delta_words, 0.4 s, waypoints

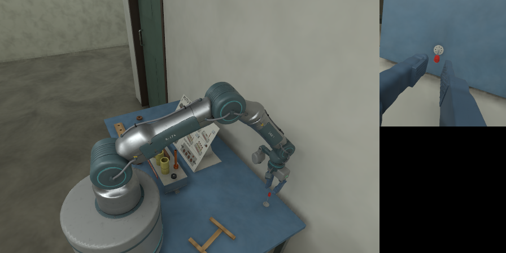R 385 878 719, 1 100 0, -53 0 85, 26. Base. Camera 1009, 1 60 80, 100 -1 0

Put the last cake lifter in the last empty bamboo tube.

R right 4 down 46 near 5 B500500500
